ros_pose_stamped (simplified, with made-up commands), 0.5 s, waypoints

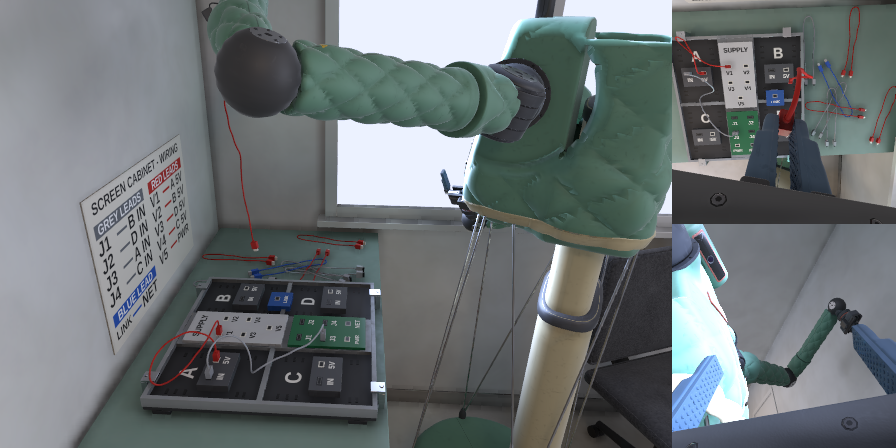R 244 -187 1179, 20 47 86, 98 -15 -14, 110. L 656 353 1497, 17 4 -98, 18 -98 -1, 11. Base. Camera -108 1272 1664, 44 -80 -41, -88 -48 1
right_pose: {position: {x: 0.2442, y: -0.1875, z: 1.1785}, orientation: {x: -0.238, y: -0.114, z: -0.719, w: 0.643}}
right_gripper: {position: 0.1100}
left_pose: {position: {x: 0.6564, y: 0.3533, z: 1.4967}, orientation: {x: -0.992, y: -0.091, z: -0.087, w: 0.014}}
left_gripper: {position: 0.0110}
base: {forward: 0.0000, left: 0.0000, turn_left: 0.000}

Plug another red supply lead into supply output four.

right_pose: {position: {x: 0.2440, y: -0.1878, z: 1.1783}, orientation: {x: -0.238, y: -0.113, z: -0.719, w: 0.643}}
left_pose: {position: {x: 0.5832, y: 0.4592, z: 1.4892}, orientation: {x: -0.911, y: -0.396, z: -0.112, w: -0.023}}
left_gripper: {position: 0.0000}
base: {forward: 0.0000, left: -0.0001, turn_left: 0.000}
